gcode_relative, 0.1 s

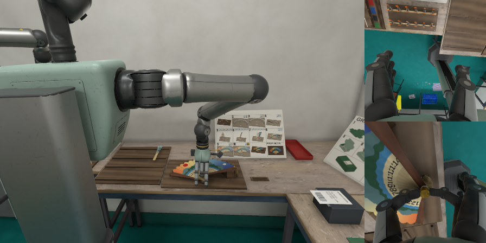R 347 -385 47, -5 0 -100, -99 11 5, 13, tips 0 -17 129, 23 79 145, 0 14 130, -23 79 144. L 418 358 416, -1 0 -100, 0 -100 0, 126, tips 0 76 145, 23 -74 147, 0 -74 147, -23 -74 147. Base. Camera -510 -392 632, 94 11 -33, 10 -99 -5

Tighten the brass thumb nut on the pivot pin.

T1 G91 G1 X0.4 Y0.3 Z0.1 A0.1 B0.2 C-11.7 S0.1
